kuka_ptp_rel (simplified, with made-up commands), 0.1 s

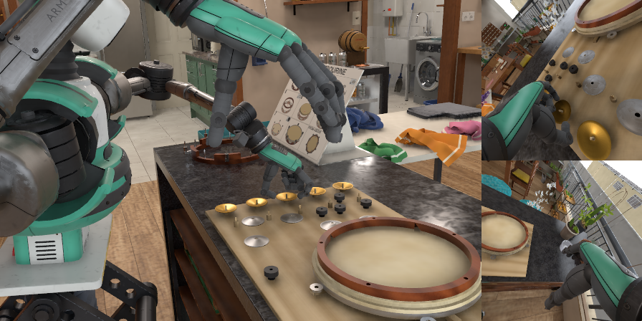R joints 100 104 -42 129 96 -102 41, 302 -394 328, 5 -2 -100, 96 -29 5, 96, tips 15 -12 123, 21 106 124, 4 106 125, -13 107 122, -28 104 102. L joints 98 64 -105 124 55 -52 52, 465 151 17, 0 0 -100, -93 36 0, 31, tips 16 -15 108, 16 -79 108, 6 -44 74, -10 -40 66, -22 -40 59. Torso joints 279. Base. Camera 193 -840 444, 16 94 -30, 98 -19 -6

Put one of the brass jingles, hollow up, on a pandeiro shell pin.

L: GRIP(27.2)
L: SET_thumb({thumb_x 1.1, thumb_y -4.0, thumb_z -2.2})
L: SET_index({index_x 1.0, index_y 5.0, index_z -1.0})
